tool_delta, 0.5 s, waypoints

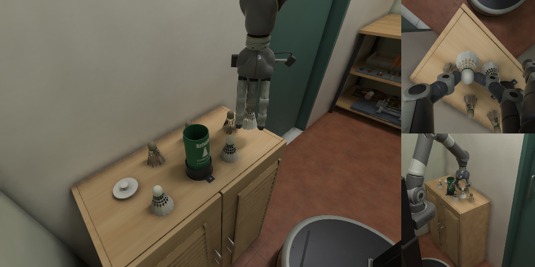R 136 354 552, 0 100 1, -19 0 -98, 20, tips 0 -24 176, 30 101 174, 0 19 178, -30 101 174. Camera 515, -4 65 76, 100 6 0

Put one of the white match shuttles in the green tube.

R439565427500500497486t500510497i500499501m500486495r500499501
